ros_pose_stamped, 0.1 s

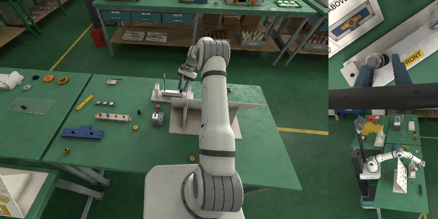R 662 10 94, -36 29 -89, 61 79 0, 29. Base. Head -2 53. Camera -2 147 764, 60 -2 -80, -4 -100 0
pose: {position: {x: 0.6619, y: 0.0097, z: 0.0935}, orientation: {x: -0.313, y: -0.919, z: -0.079, w: 0.225}}
gripper: {position: 0.0286}
base: {forward: 0.0000, left: 0.0000, turn_left: 0.000}
head: {pan: -0.036, tilt: 0.932}

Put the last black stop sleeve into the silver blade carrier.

pose: {position: {x: 0.6710, y: 0.0022, z: 0.1165}, orientation: {x: -0.314, y: -0.919, z: -0.078, w: 0.224}}
base: {forward: 0.0002, left: 0.0000, turn_left: 0.000}
head: {pan: -0.034, tilt: 0.932}
